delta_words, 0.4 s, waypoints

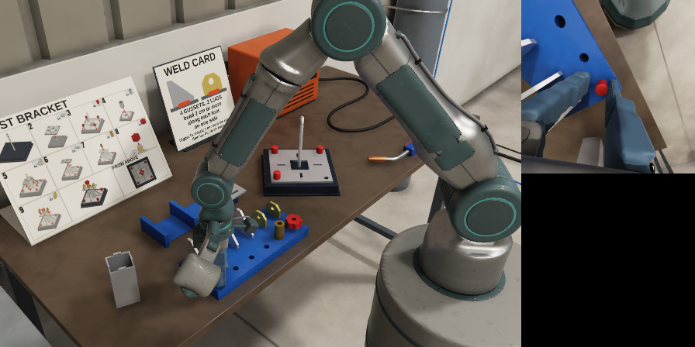R -79 780 773, 0 100 0, 0 0 -100, 30. Base. Camera 1640, 1 55 83, 100 -1 0

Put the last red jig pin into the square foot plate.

R down 3 away 1 close 30 B500500500
